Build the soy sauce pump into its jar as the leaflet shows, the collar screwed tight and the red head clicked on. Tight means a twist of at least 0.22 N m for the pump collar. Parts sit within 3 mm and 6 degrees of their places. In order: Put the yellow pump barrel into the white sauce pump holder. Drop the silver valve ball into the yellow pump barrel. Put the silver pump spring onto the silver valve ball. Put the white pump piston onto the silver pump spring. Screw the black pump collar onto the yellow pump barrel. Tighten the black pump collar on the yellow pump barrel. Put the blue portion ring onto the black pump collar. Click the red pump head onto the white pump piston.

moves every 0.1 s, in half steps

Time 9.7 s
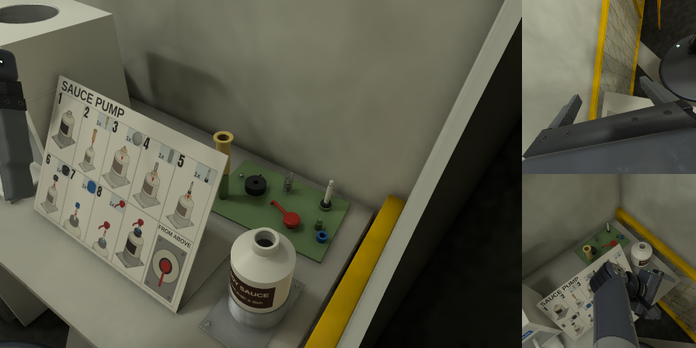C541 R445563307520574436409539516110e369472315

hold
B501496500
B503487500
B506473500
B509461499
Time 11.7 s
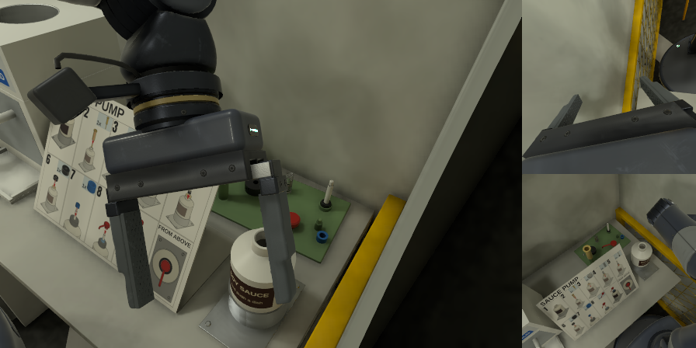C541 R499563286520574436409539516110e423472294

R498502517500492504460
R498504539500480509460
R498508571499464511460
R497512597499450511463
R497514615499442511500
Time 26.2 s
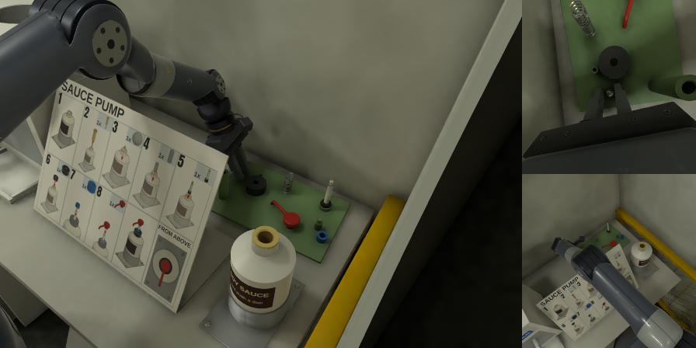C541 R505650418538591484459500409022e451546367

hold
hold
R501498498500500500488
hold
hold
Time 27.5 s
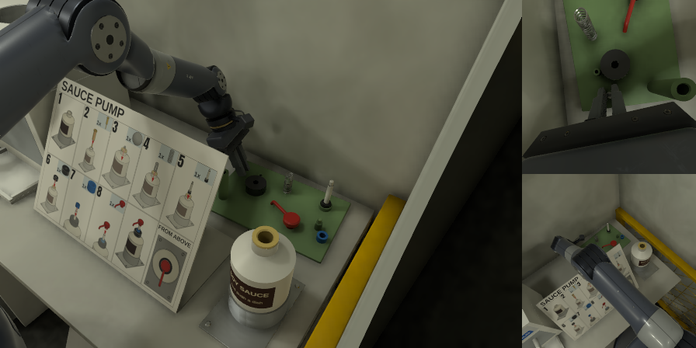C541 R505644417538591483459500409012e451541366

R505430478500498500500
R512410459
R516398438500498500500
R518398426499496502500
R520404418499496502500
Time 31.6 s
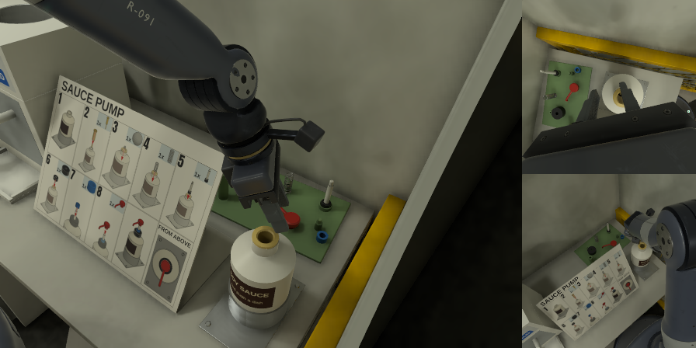C541 R522600343540592498492501400040e449485313

R558522597498494499500
R545532604500490496500
R528542609502488492500
R514550608502486487500
R502554606501486485500
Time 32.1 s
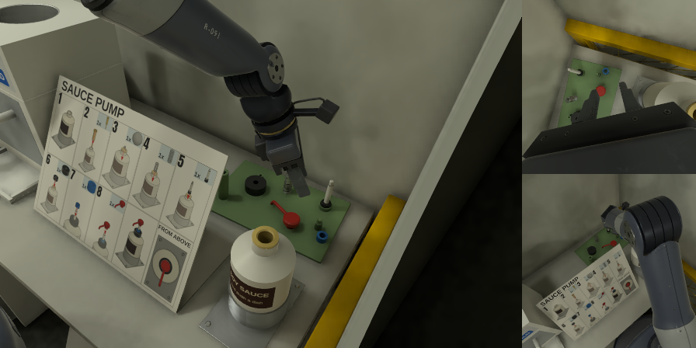C541 R532610371544590501501500400040e459499330

R494556605502486483500
R486558605503488481500
R482556601504492479500
R481554594504496479500
R482546579503498481500
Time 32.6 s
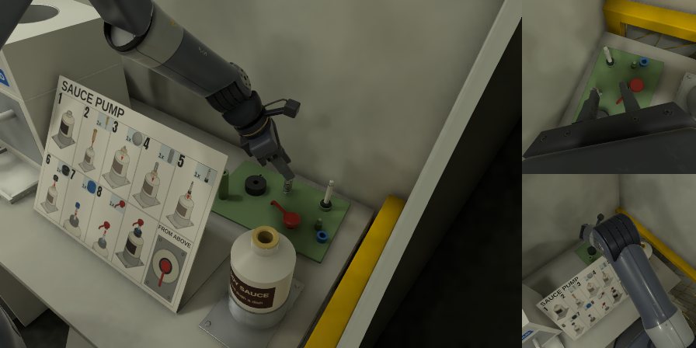C541 R529626398558581506509501400040e458516349

R486532558502498487500
R491518536502498492500
R494508515
hold
hold
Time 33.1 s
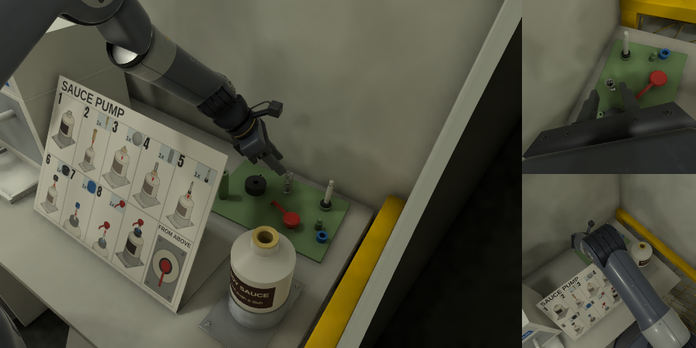C541 R526632408563577507510501401040e456524355

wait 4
R500498496
hold
hold
hold
R509508500500500500491
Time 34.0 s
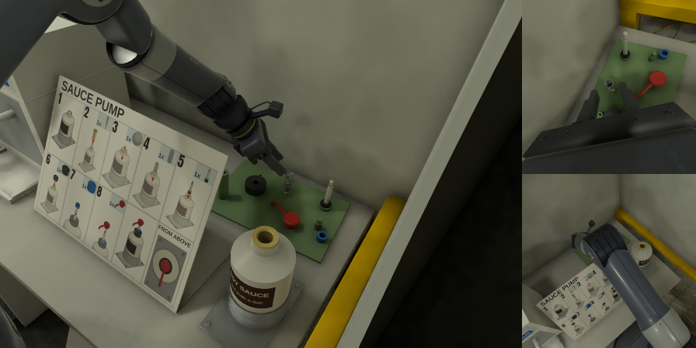C541 R526632407563577507510501401040e456524355

R518520500
R525530499
R527532500
R521526502
R515520501
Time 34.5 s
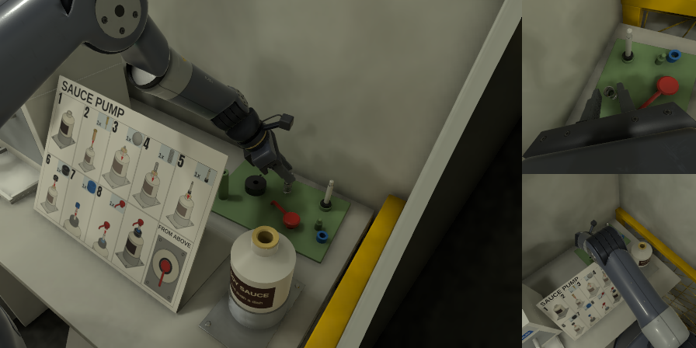C541 R533639408563578507510501401031e460532356

R507510499
hold
R501498498
R501498498500500500488
hold
hold
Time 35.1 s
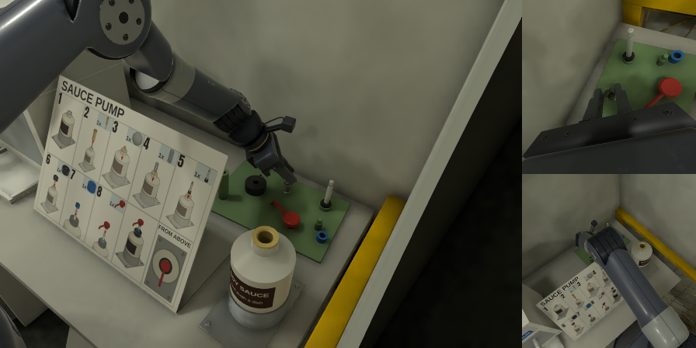C541 R534640408563577507510501401021e461533356

hold
hold
R499498497500500500497
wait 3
R498490499
R498478499
R498460499
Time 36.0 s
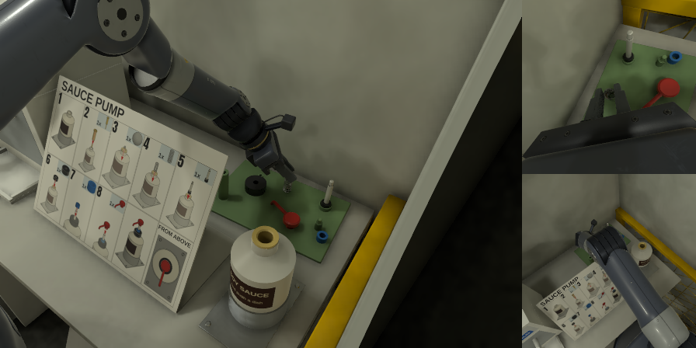C541 R533637408563577507510501401021e460530355

R500444496
R499424479
R496410460500498500500
R493404438
R493406422500498500500
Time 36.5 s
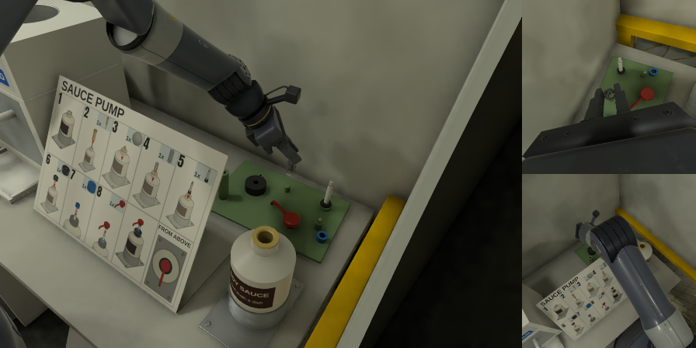C541 R533618400563577508511501401021e457513347

R491410412
R488414409
R486420405500502500500
R480426400500506500500
R467442393499512502500
